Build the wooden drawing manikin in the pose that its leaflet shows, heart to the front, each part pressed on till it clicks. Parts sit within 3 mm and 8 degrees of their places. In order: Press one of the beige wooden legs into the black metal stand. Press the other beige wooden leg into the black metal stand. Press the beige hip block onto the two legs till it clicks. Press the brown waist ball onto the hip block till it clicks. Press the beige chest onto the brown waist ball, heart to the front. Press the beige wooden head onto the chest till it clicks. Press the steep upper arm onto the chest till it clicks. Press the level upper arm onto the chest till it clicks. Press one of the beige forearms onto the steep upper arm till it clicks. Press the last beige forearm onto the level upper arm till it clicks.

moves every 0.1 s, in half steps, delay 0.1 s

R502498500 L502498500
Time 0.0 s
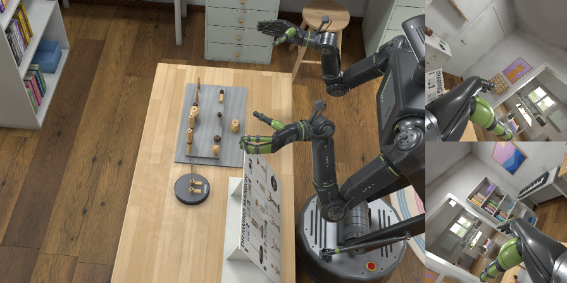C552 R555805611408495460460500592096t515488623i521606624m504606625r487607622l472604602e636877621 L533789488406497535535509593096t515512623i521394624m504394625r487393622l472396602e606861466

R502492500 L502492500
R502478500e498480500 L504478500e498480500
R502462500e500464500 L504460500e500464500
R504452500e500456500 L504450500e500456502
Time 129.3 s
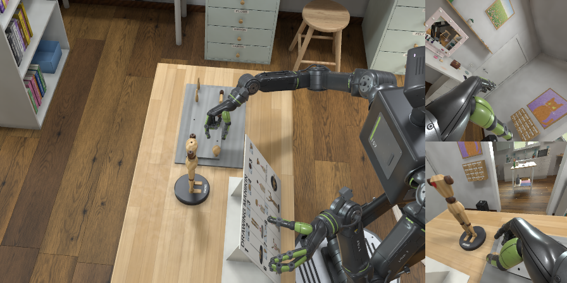C552 R510868541495570429400500506029t515517625i515578626m506543574r490540566l479539560e608848599 L541777390400497502502509600096t515512623i521394624m504394625r487393622l472396602e618849394

R504528520
R504516511
hold
hold
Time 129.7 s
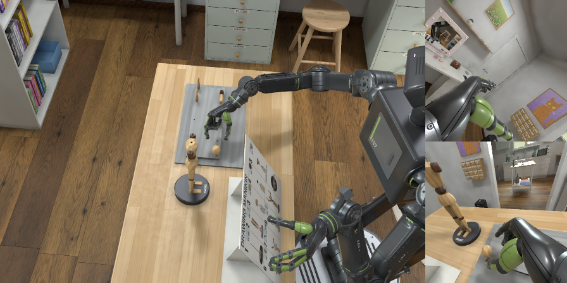C552 R511875546495570429400500506034t515513624i515581626m506543574r490540566l479539560e611850599 L541777391400497502502509600096t515512623i521394624m504394625r487393622l472396602e618849394

hold
hold
R501514483t500506500i500495499
R501532468501502502500
R499534465t500505500i500495500
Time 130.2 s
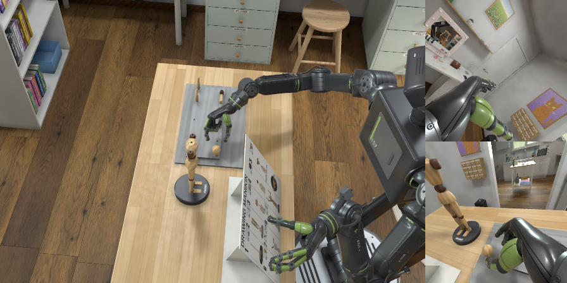C552 R511877544495570429400500507030t515516624i515578625m506543574r490540566l479539560e611850598 L542777391400497502502509600096t515512623i521394624m504394625r487393622l472396602e618849394

R499526469t500504500i500496500
R500514481m500500499l500500499
Ri500498500m500501500l500501500
Rt500503500i500496500m500500499l500500499
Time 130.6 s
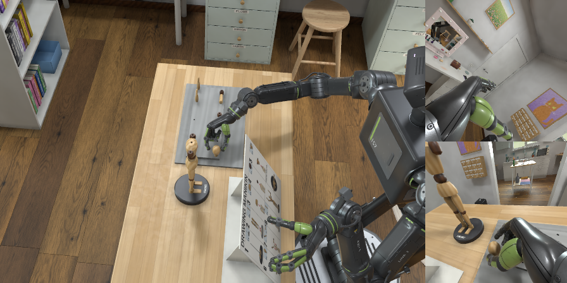C552 R510883538494570429400499507023t515520624i515573625m506543574r490540566l479539559e610854594 L541777390400497502502509600096t515512623i521394624m504394625r487393622l472396602e618849394

Rt500499500i500501500m500500501l500500501
Rt500504500i500496500m500500499l500500499
Rt500499500i500501500m500500501l500500501
R502498499t500504500i500496500
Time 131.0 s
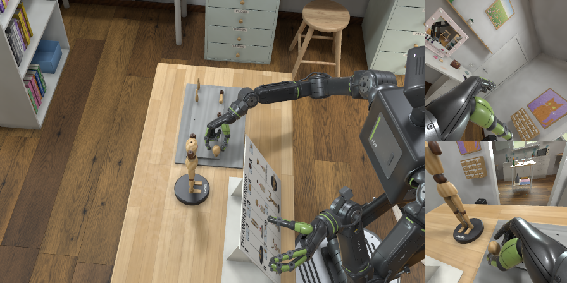C552 R510883539494570429400499507020t515522624i515571625m506544573r490540566l479539559e610854594 L542777390400497502502509600096t515512623i521394624m504394625r487393622l472396602e618849394

Rt500504500i500496500m500500501
hold
Rt500504500i500496500l500500499
Rt500502500i500498500
Rt500506499i500494499m500500498r500500498l501501498
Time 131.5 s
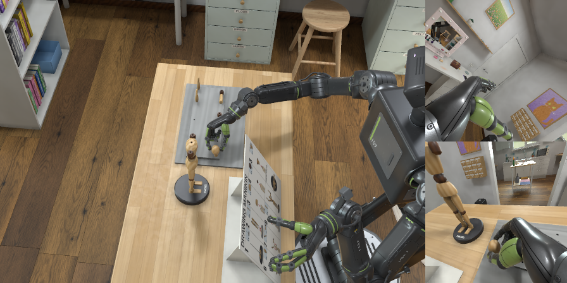C552 R510883539494570429400499507015t515526625i515568626m506543574r490540566l478539560e610854594 L541777390400497502502509600096t515512623i521394624m504394625r487393622l472396602e618849394

Ri501493498m500500497r500500497l501500497
Rt500508498i501491498m500500497r500500497l501500497
Rm500500497r500500497
Rt500509498m500500497r500500497l500500498
Rm500500497r500500497l500500498
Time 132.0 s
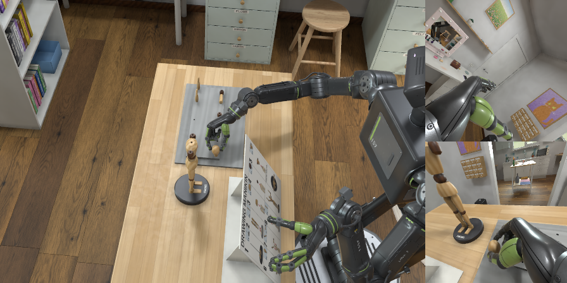C552 R510883539494570429400499507014t515526624i516567625m506543571r490540562l479539556e610854594 L541777390400497502502509600096t515512623i521394624m504394625r487393622l472396602e618849394

Rm500500497r500500497l500501498
Rm500500497r500501497l501501498
Rt501509498i501492498m500500497l501501498
Rm500500497r500501498l500501498
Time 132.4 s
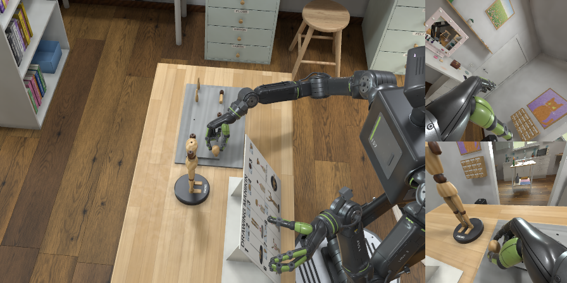C552 R510883539494570429400499507014t515526624i515567625m506544567r490540559l479540554e610854594 L541777390400497502502509600096t515512623i521394624m504394625r487393622l472396602e618849394

R501486497t501510498i501491498m500501498
R501466497m500501498r499501499
R503446495t500509498l500501499
R506436486m500501499r500501499
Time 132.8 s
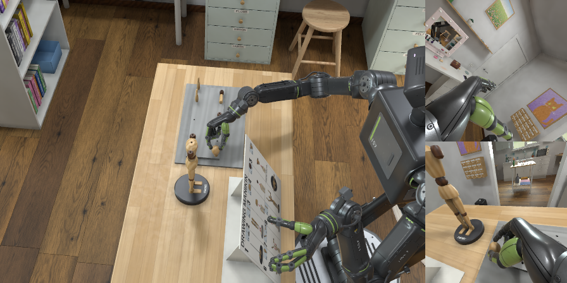C552 R510879538494570429400499507007t516531623i516562624m506544564r490541557l479541552e610853595 L541777390400497502502509600096t515512623i521394624m504394625r487393622l472396602e618849394

R508428470t500503500i500497500r500502499
R509426453t499497502i499502502m500499512r500498510l501497508
R507452462t499498502i499502502r500498510
R505482484t500501501i500499501
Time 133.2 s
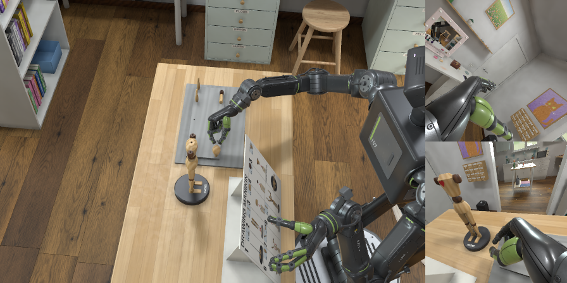C552 R511865533494570429400499507000t516536623i516558624m507544565r490541558l479541553e606850596 L542777391400497502502509600096t515512623i521394624m504394625r487393622l472396602e618849394

Rt500504500i500496500l500500502
R503498501t500505500i501495500
Rt500504500i501495500
Rt500504500i501495500
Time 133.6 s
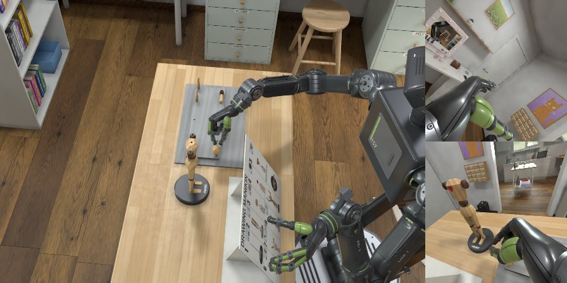C552 R512863531494570429400499507000t515538624i516557625m506544575r490540566l479539559e606850595 L541777390400497502502509600096t515512623i521394624m504394625r487393622l472396602e618849394

R503502503t500490500i499507500
R502514520t499477500i498523500
R501528537t500474500i499527500
R500542552t500482500
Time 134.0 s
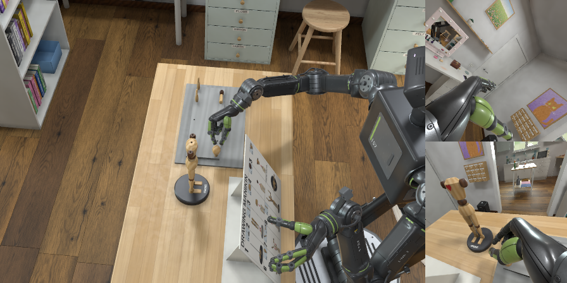C552 R512865532494570429400499507008t515530625i516563626m506544575r490540566l479539559e607850596 L541777390400497502502509600096t515512623i521394624m504394625r487393622l472396602e618849394

R499546557500498500500
R501538550
R501526535
R501512516
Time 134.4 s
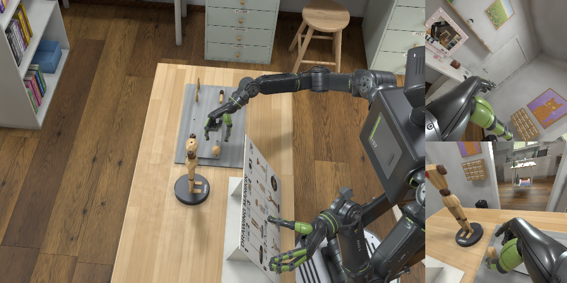C552 R511874544495570429400499506035t515512625i516581626m506544575r490540566l479539559e610850599 L541777391400497502502509600096t515512623i521394624m504394625r487393622l472396602e618849394

hold
hold
R503498497
Rt500503500i499498500
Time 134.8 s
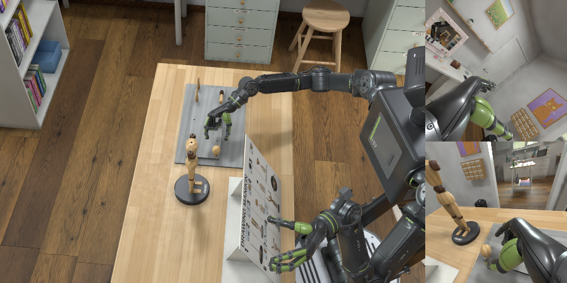C552 R511876546495570429400499506036t515512625i516582626m506544575r490540566l479539559e611850599 L541777390400497502502509600096t515512623i521394624m504394625r487393622l472396602e618849394

R502508487t500506500i499495500
R499524471
R499532463501500497500t500504500i500494500
R499528465t500500499i501498500
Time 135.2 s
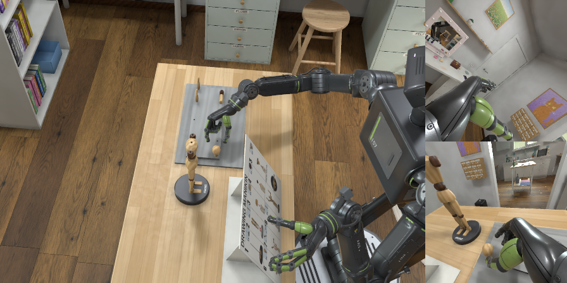C552 R511879543495570429400500506029t515517625i515578626m506544575r490540566l479539559e611852597 L542777391400497502502509600096t515512623i521394624m504394625r487393622l472396602e618849394

R501518477t500505499i501494499m500500499r500500499
Rt499500500i500497499r500500501
Rt500504500i500494499r500500499
Rt500499500i500501500r500500499
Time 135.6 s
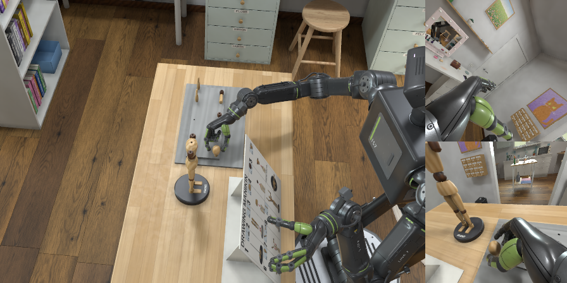C552 R510883538496571429400501506023t515520624i515572625m507544574r490540566l479539559e610854594 L541777390400497502502509600096t515512623i521394624m504394625r487393622l472396602e618849394

Rt500501500i500500501m500500501r500500501
Rt500504500i500497500r500500501
hold
R502498499t500504500i500495500
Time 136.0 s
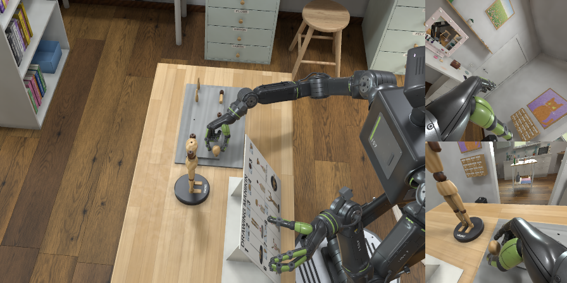C552 R510883538496571429400501506019t515522624i515569625m507544574r490540566l479539559e610854594 L541777390400497502502509600096t515512623i521394624m504394625r487393622l472396602e618849394

Rt500504500
Rt500501500i500499500
Rt500505499i500495498m500500498r500500498l500500499
Rt500509498i501491497m500500497r500500497l501500497
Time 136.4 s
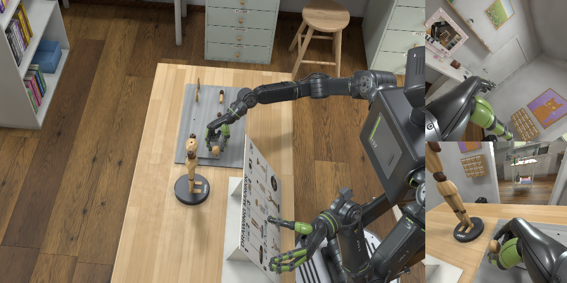C552 R510883538496571429400500506017t515524624i515568626m507544574r490540566l479539559e610854594 L542777390400497502502509600096t515512623i521394624m504394625r487393622l472396602e618849394

Ri501492498m500500497r500500497
Rt501510498i501492498m500500497r500500497l501501497
Rm500500497r500500497
Rm500500497r500500497l500500498
Rm500500497r500500497l500500498
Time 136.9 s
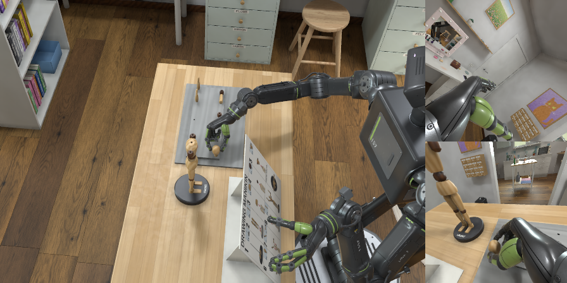C552 R510883538496571429400501506015t515525624i515567625m507544570r490540562l479540555e610854594 L541777390400497502502509600096t515512623i521394624m504394625r487393622l472396602e618849394

hold
Rt500509498m500500497r500501497l500501498
hold
Rm500500497l500501498
Rr500501499
R502482499
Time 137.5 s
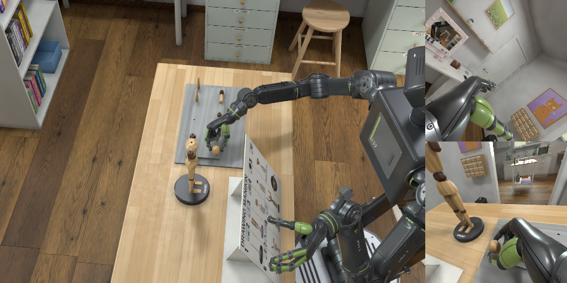C552 R510883538496571429400501506015t515525624i515567625m507544564r490541557l479541552e610854594 L541777390400497502502509600096t515512623i521394624m504394625r487393622l472396602e618849394

R502458499m500501499r499501499l500501499
R502438499
R501432497
R502430499
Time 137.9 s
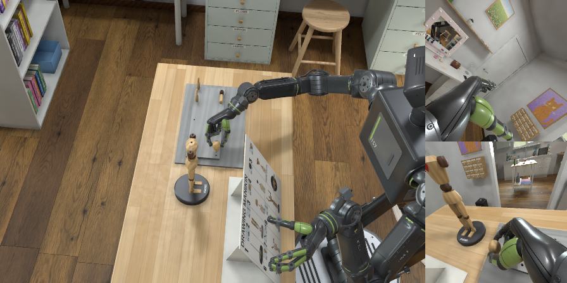C552 R510874538496571429400500507016t515525624i515567625m507545563r490542556l478542551e609852596 L541777390400497502502509600096t515512623i521394624m504394625r487393622l472396602e618849394

R502430499
R501430497
R500432494
R497432490
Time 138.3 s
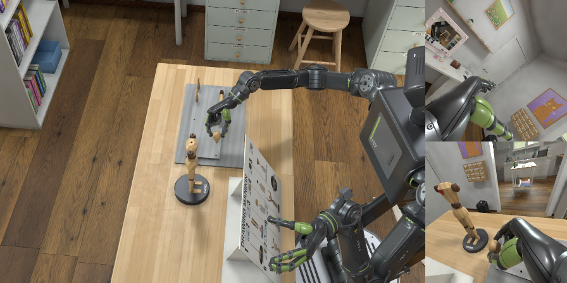C552 R510860538496571429400501507016t515525624i515567625m507545563r490542556l478542551e606847598 L541777390400497502502509600096t515512623i521394624m504394625r487393622l472396602e618849394

R494434487499500503500
R489432478
R485428471
R479430465
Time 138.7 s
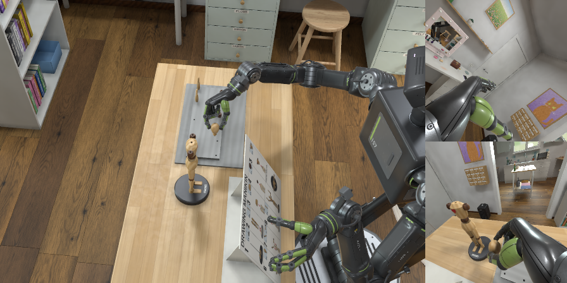C552 R508845534495570429400500506016t515525624i515567625m507545563r490542556l478542551e600843597 L541777390400497502502509600096t515512623i521394624m504394625r487393622l472396602e618849394

R472434458500502500500
R471436453
R470438451
R467440449501500502500
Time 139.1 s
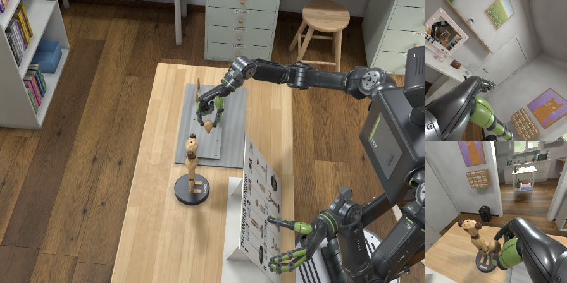C552 R501831525495570429400500507016t515525624i515567625m507545563r490542556l478542551e588838590 L541777390400497502501509600096t515512623i521394624m504394625r487393622l472396602e618849394

R467440449
R467440449
R470440451
R473446454
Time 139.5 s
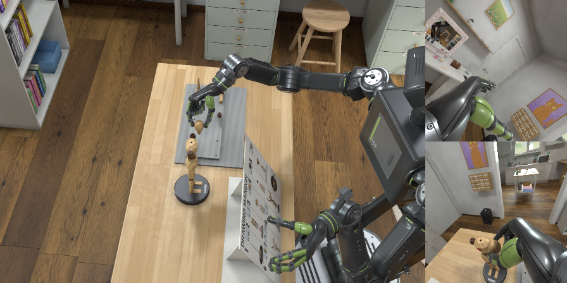C552 R494819514495570429400499507016t515525624i515567625m507545563r490542556l478542551e576831579 L541777390400497502501509600096t515512623i521394624m504394625r487393622l472396602e618849394

R478456463
R487470479
R498488492
hold
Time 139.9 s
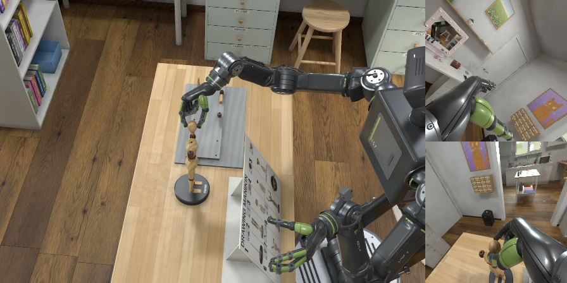C552 R489811507495571429400499507016t515525624i515567625m507545563r490542556l478542551e570824571 L541777390400497502502509600096t515512623i521394624m504394625r487393622l472396602e618849394

hold
hold
hold
R501500489
R501504477503502501500
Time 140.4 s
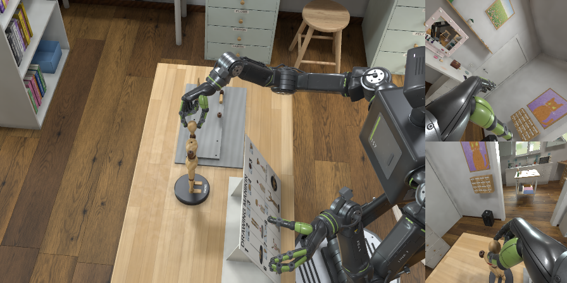C552 R489811507494570429400499507016t515525624i515567625m507545563r490542556l478542551e570824571 L542777390400497502502509600096t515512623i521394624m504394625r487393622l472396602e618849394

R499506471
R501504475502500499500
R502502485
hold
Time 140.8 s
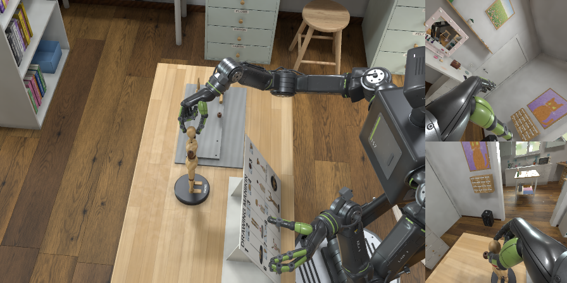C552 R489813502494571430400499508016t515525624i515567625m507545563r490542556l478542551e569824567 L541777390400497502502509600096t515512623i521394624m504394625r487393622l472396602e618849394

hold
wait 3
R503498501
R503498503
hold
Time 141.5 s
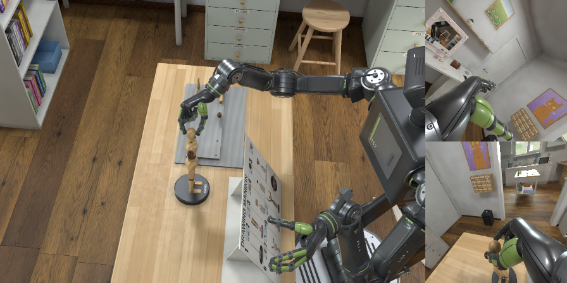C552 R489813501494572430400499508016t515525624i515567625m507545563r490542556l478542551e569824567 L541777390400497502502509600096t515512623i521394624m504394625r487393622l472396602e618849394

R504498501
hold
Rt501511498i501490498r500501500
R504500499499500503500t502516496i502486496
R504502499i502485496
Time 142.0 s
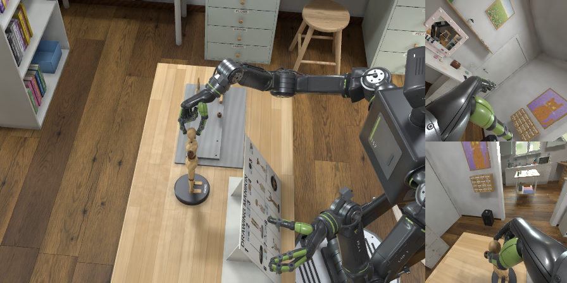C552 R489813502494572430400499508016t515525624i515567625m507545563r490542556l478542551e569824567 L542777390400497502502509600096t515512623i521394624m504394625r487393622l472396602e618849394

R504504499t502517496i503483496
R502504499
R502506499
R502508499
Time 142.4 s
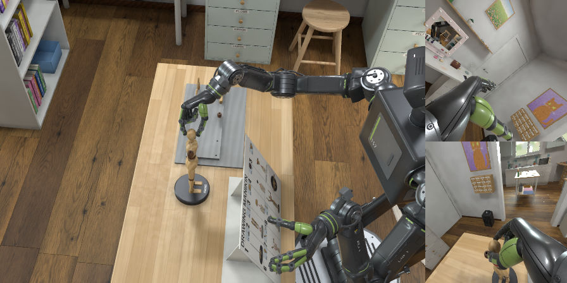C552 R489814501493571430400498508015t515526624i516567626m507545563r490543556l478542551e569826567 L542777390400497502502509600096t515512623i521394624m504394625r487393622l472396602e618849394

hold
R503506501
hold
hold
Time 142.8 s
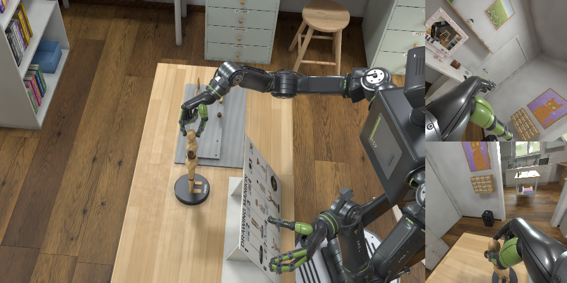C552 R489815501493571430400498508015t516526624i516567626m507545563r490543556l478542551e570826568 L542777390400497502502509600096t515512623i521394624m504394625r487393622l472396602e618849394

Rt501520494i502479493l500500501
R503506501t502532488i504468486
R503508503t503536484i505464482
R503510503t503538484i506463482
R503512501t503538483l501500500
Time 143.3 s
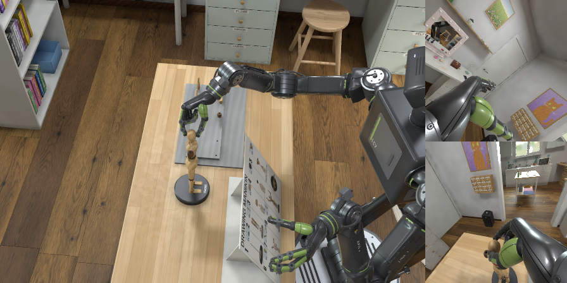C552 R489815502493571430400498508014t516527624i517566625m507545563r490543556l478542551e570826568 L542777390400497502502509600096t515512623i521394624m504394625r487393622l472396602e618849394

R503514501
R503516501
R503518501
hold
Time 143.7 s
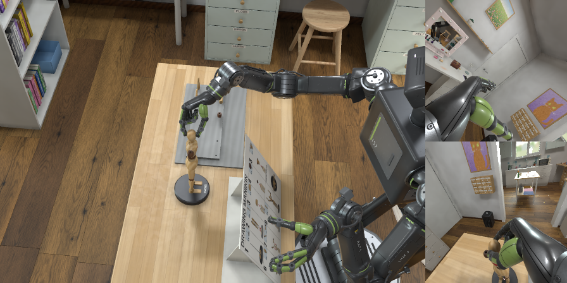C552 R489815502492570429400497508013t517527624i515566625m507545563r490543556l478542551e570827568 L542777390400497502502509600096t515512623i521394624m504394625r487393622l472396602e618849394

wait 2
R503510501
hold
R503506501
R502500499
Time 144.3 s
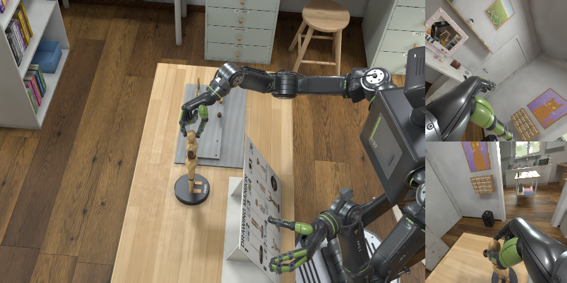C552 R489816502493570429400497508013t517527624i515566625m507545563r490543556l478542551e570827568 L542777390400497502502509600096t515512623i521394624m504394625r487393622l472396602e618849394

R502496499
R502494499
R504494499t502534485i506466484m500500499l500500499
Rt501527490i505473489m500501499r500501499
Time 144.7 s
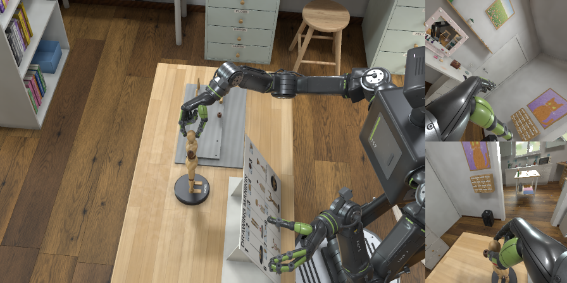C552 R489816502493571430400498508013t516527624i515566625m507545563r490543556l478542551e570827568 L541777390400497502502509600096t515512623i521394624m504394625r487393622l472396602e618849394

Rt500519495i503480494m500501498r500501498
Rt501520494i502480493m500500499r500501499
Rt501516495i501485495
Rt501506498i501494498m500500501
